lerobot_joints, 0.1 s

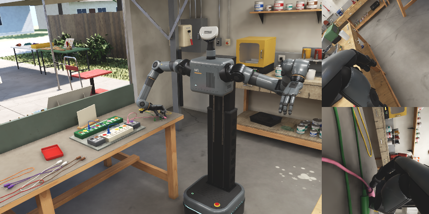R joints -22 88 -35 87 -63 95 -33, 128 -406 20, -14 68 -72, -98 2 22, 9, tips 17 29 124, 25 64 125, 6 43 74, -13 40 67. L joints -30 64 65 106 86 -92 -12, 332 636 359, 0 0 -100, -100 0 0, 96, tips 17 13 122, 29 -106 123, 6 -107 125, -18 -107 121. Torso joints 757. Base. Camera 1761 1093 879, -69 -65 -33, -67 74 -6
{"right_j1.pos": -21.6, "right_j2.pos": 87.9, "right_j3.pos": -34.9, "right_j4.pos": 86.8, "right_j5.pos": -62.6, "right_j6.pos": 95.0, "right_j7.pos": -32.6, "right_grip.pos": 9, "right_thumb_x.pos": 16.6, "right_thumb_y.pos": 28.5, "right_thumb_z.pos": 123.8, "right_index_x.pos": 25.1, "right_index_y.pos": 64.1, "right_index_z.pos": 124.7, "right_middle_x.pos": 5.6, "right_middle_y.pos": 43.3, "right_middle_z.pos": 74.4, "right_ring_x.pos": -13.1, "right_ring_y.pos": 40.3, "right_ring_z.pos": 67.0, "left_j1.pos": -30.0, "left_j2.pos": 64.4, "left_j3.pos": 65.3, "left_j4.pos": 106.3, "left_j5.pos": 86.3, "left_j6.pos": -91.6, "left_j7.pos": -12.4, "left_grip.pos": 100, "left_thumb_x.pos": 16.8, "left_thumb_y.pos": 12.6, "left_thumb_z.pos": 122.0, "left_index_x.pos": 29.1, "left_index_y.pos": -106.0, "left_index_z.pos": 123.5, "left_middle_x.pos": 5.6, "left_middle_y.pos": -106.9, "left_middle_z.pos": 124.6, "left_ring_x.pos": -18.0, "left_ring_y.pos": -107.0, "left_ring_z.pos": 121.0, "t1.pos": 757.2, "forward.pos": 0.0, "left.pos": 0.0, "turn_left.pos": 0.0}

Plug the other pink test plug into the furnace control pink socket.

{"right_j1.pos": -20.2, "right_j2.pos": 86.2, "right_j3.pos": -35.7, "right_j4.pos": 85.1, "right_j5.pos": -63.6, "right_j6.pos": 95.7, "right_j7.pos": -32.6, "right_grip.pos": 1, "right_thumb_x.pos": 16.6, "right_thumb_y.pos": 34.5, "right_thumb_z.pos": 123.8, "right_index_x.pos": 25.1, "right_index_y.pos": 60.1, "right_index_z.pos": 124.7, "right_middle_x.pos": 5.6, "right_middle_y.pos": 43.3, "right_middle_z.pos": 74.6, "right_ring_x.pos": -13.2, "right_ring_y.pos": 40.3, "right_ring_z.pos": 67.1, "left_j1.pos": -30.1, "left_j2.pos": 64.5, "left_j3.pos": 65.4, "left_j4.pos": 106.6, "left_j5.pos": 86.2, "left_j6.pos": -91.6, "left_j7.pos": -12.2, "left_grip.pos": 100, "left_thumb_x.pos": 16.8, "left_thumb_y.pos": 12.6, "left_thumb_z.pos": 122.0, "left_index_x.pos": 29.1, "left_index_y.pos": -105.9, "left_index_z.pos": 123.5, "left_middle_x.pos": 5.6, "left_middle_y.pos": -106.9, "left_middle_z.pos": 124.6, "left_ring_x.pos": -18.0, "left_ring_y.pos": -107.0, "left_ring_z.pos": 121.0, "t1.pos": 756.9, "forward.pos": 0.0, "left.pos": 0.0, "turn_left.pos": 0.0}
